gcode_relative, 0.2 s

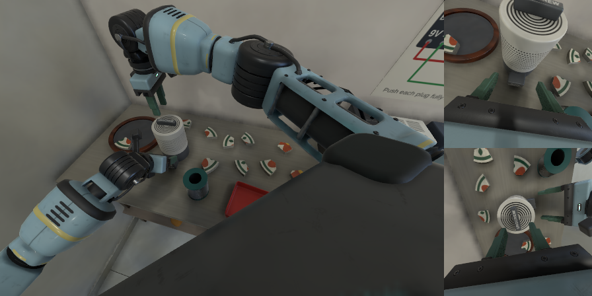R 643 -85 1011, -1 0 -100, -79 61 0, 45. L 567 -27 862, 56 -42 -72, -61 -79 -1, 80. Base. Head -30 51. Camera 157 -38 1351, 54 -31 -78, -50 -87 0

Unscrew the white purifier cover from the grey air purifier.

T1 G91 G1 X1.8 Y-2.0 Z-23.4 A0.0 B-0.1 C-0.5 S45.8
T2 G91 G1 X7.3 Y-5.8 Z-24.5
